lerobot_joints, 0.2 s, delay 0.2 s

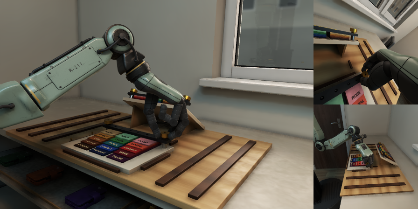R joints 36 8 113 -19 -89 29, 469 -346 71, 0 0 -100, 35 -94 0, 16, tips 20 39 148, 31 74 149, 7 75 149, -13 51 68. Torso joints 640. Camera -167 -533 277, 93 31 -20, 32 -95 3
{"j1.pos": 36.1, "j2.pos": 7.8, "j3.pos": 113.3, "j4.pos": -19.2, "j5.pos": -89.0, "j6.pos": 28.5, "grip.pos": 14, "thumb_x.pos": 20.0, "thumb_y.pos": 38.9, "thumb_z.pos": 147.6, "index_x.pos": 30.7, "index_y.pos": 73.9, "index_z.pos": 148.9, "middle_x.pos": 7.4, "middle_y.pos": 74.9, "middle_z.pos": 148.8, "ring_x.pos": -13.3, "ring_y.pos": 51.3, "ring_z.pos": 67.6, "t1.pos": 640.1}

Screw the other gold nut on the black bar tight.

{"j1.pos": 29.1, "j2.pos": 15.4, "j3.pos": 103.1, "j4.pos": -37.2, "j5.pos": -105.5, "j6.pos": 63.1, "grip.pos": 2, "thumb_x.pos": 20.0, "thumb_y.pos": 41.8, "thumb_z.pos": 146.7, "index_x.pos": 30.5, "index_y.pos": 72.7, "index_z.pos": 148.5, "middle_x.pos": 7.4, "middle_y.pos": 72.9, "middle_z.pos": 147.9, "ring_x.pos": -13.3, "ring_y.pos": 50.8, "ring_z.pos": 67.9, "t1.pos": 640.2}
